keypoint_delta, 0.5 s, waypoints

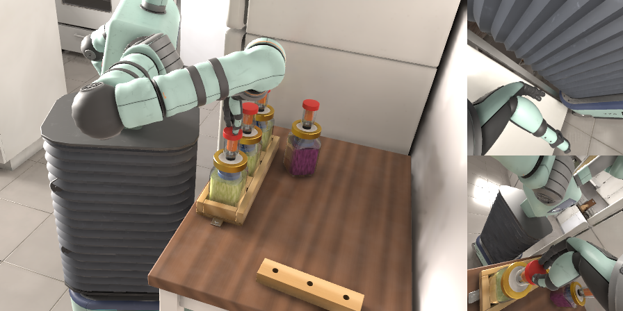R 36 484 851, 0 100 -1, -29 1 96, 19, tips 12 22 104, 18 53 105, 4 53 105. L -208 1009 1490, 0 100 0, -68 0 73, 81, tips 13 10 103, 18 -89 104, 3 -89 105. Base. Camera 1521, 4 55 84, 100 -8 0

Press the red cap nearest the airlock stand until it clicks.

R501507497496500511502499491t501506498i500500500m500502500 L501499499499500501499501501 B500500500
